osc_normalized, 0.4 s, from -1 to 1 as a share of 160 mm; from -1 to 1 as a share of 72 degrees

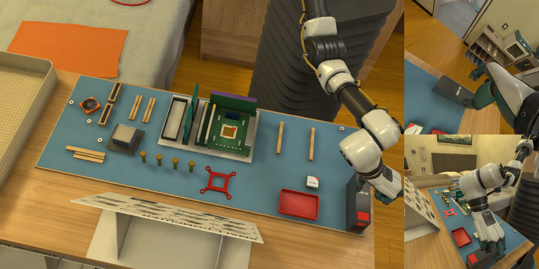R 627 -200 133, 0 0 -100, 50 87 0, 56, tips 15 11 125, 23 82 126, 7 82 125, -10 40 66, -22 39 60. Base. Camera 931 -825 1113, -51 22 -83, 32 95 5

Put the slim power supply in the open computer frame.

[-0.017, -0.024, -0.082, 0.001, 0.001, -0.007, -0.16, 0.000, 0.000, 0.000, 0.000, 0.000, 0.000, 0.000, 0.000, 0.000, 0.000, 0.000, 0.000, 0.000, 0.000, 0.000, 0.000, 0.000, 0.000]
